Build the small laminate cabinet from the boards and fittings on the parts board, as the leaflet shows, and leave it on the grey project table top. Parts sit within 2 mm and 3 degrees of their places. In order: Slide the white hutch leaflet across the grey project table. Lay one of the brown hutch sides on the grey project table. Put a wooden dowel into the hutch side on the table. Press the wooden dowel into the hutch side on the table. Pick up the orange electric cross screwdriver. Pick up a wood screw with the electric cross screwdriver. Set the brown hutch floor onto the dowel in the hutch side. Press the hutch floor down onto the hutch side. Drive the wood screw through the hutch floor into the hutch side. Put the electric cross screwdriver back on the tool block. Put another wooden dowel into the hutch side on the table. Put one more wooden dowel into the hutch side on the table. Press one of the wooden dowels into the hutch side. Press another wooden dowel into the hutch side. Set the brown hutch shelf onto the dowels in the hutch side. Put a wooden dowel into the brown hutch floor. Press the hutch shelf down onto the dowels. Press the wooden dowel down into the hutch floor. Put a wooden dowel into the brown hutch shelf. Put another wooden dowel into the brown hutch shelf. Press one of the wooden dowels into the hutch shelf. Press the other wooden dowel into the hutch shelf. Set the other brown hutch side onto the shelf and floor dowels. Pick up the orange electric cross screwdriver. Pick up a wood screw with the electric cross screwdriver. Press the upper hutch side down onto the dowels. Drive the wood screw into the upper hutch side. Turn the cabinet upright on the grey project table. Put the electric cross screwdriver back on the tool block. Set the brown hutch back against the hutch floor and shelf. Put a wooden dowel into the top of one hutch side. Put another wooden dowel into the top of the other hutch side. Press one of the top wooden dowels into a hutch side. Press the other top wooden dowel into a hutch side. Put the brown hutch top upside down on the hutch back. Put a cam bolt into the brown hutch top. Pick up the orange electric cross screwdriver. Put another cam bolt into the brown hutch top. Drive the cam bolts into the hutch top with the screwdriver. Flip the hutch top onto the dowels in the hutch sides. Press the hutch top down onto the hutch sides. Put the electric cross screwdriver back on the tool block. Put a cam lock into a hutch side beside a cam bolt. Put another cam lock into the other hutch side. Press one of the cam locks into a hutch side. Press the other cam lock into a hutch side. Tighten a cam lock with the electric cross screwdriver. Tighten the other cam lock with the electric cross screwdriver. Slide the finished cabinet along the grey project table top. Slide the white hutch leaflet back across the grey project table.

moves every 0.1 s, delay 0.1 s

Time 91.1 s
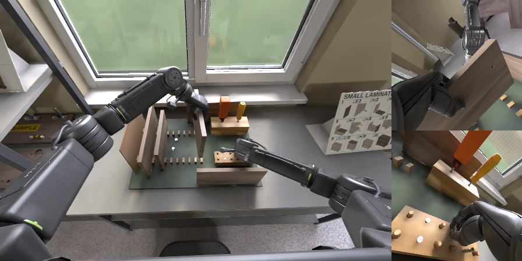C552 R549667348499600500531500595001t513532603i520545604m505546604r492533550l482533546e597600277 L505622361500600500400500498009t514472604i518450606m503451606r490447603l475447592e437579304 E498552

hold
hold
R500497499r499501499l500501499
R500493499
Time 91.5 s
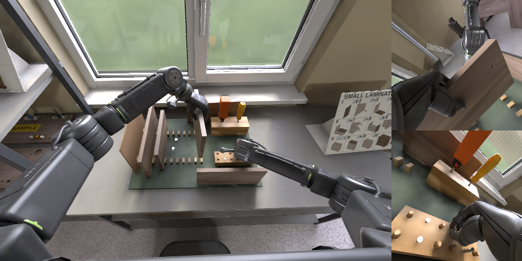C552 R549667348499600500531500595001t513532603i520545604m505546604r492534549l482534544e597600277 L505622361500600500400500498009t514472604i518450606m503451606r490447603l475447592e437579304 E498552

R500489499
R499486499r500501499
R499483498t499502500i499500500m500498499r500501500
R499480499t499501500l500500501
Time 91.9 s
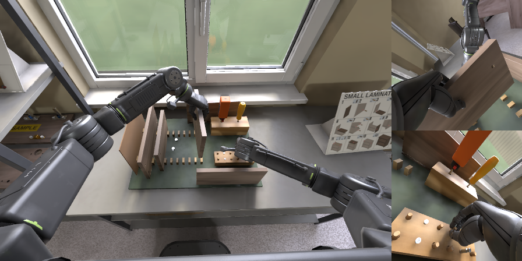C553 R549665348499600500531500595001t513532603i520545604m505546604r491535548l482535544e598599277 L505622361500600500400500498009t514472604i518450606m503451606r490447603l475447592e437579304 E498552

R500477499r500500501l500499501
R500476499m500499500
R500480499r500499501l501500501e505491505
R499484499
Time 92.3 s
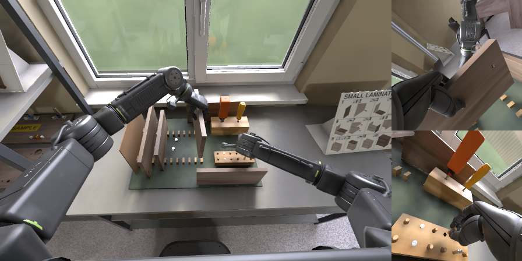C552 R549658348499600500531500595002t513531604i519546604m506546604r491535549l482534544e600597277 L505622361500600500400500498009t514472604i518450606m503451606r490447603l475447592e437579304 E498552

R499490499
hold
R500497499m499498499
hold
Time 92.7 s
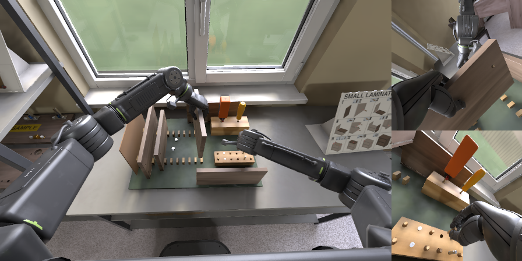C552 R549654348499600500531500595002t513531604i519546605m506546605r491535550l482534545e601595278 L505622361500600500400500498009t514472604i518450606m503451606r490447603l475447592e437579304 E498552

hold
Rm500498499
hold
hold
